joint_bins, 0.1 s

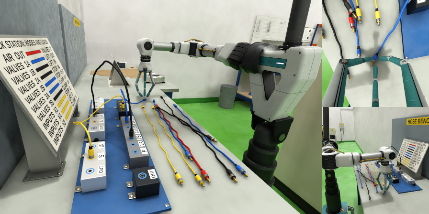R joints 127 86 -120 93 -88 91 -131, 457 -514 38, 0 0 -100, 74 -67 0, 27, tips 0 -20 199, 17 10 200, -17 10 200. Torso joints 274. Base. Camera 682 523 354, -29 -89 -35, -96 29 6

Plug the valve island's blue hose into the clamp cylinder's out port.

126 128 127 128 128 125 127 40 128 128 128 128 128 128 128 128 128 128 128 128 128
